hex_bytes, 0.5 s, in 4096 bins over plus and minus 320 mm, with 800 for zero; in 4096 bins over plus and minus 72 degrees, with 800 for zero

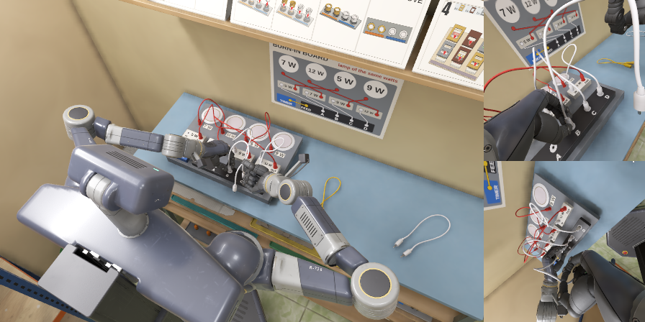R -92 951 616, -79 -7 61, 6 98 20, 0, tips 18 38 107, 21 51 108, 6 45 63, -10 43 56, -22 42 51. L -156 1113 711, 24 96 -13, -77 11 -62, 4, tips 15 -36 124, 25 -57 126, 6 -53 125, -10 -43 56, -22 -42 51. Base. Camera 1202, -8 83 55, 100 9 0

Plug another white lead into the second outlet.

804803800800800800FFE8008008008008008008008008008008008008008008007F78028128007F77F9FFF8037EE7FD7FA80C7FA7FF8237EF800800800800800800800800800
